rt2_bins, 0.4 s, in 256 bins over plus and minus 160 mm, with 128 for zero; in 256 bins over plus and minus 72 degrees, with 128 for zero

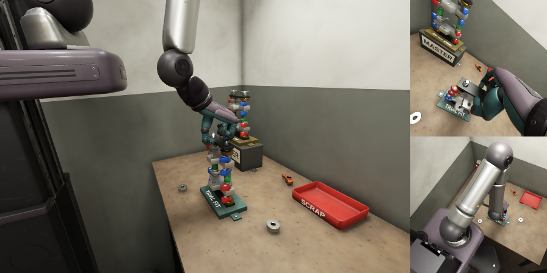R 373 -60 188, 0 9 -100, 100 3 0, 13, tips 18 27 107, 17 65 108, 6 45 62, -10 43 56, -22 42 51. Base. Camera 165 -512 372, 33 89 -30, 93 -36 -6

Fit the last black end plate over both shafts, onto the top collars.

0 128 128 126 128 127 128 255 128 128 128 128 128 128 128 128 128 128 128 128 128 128 128 128 128 128
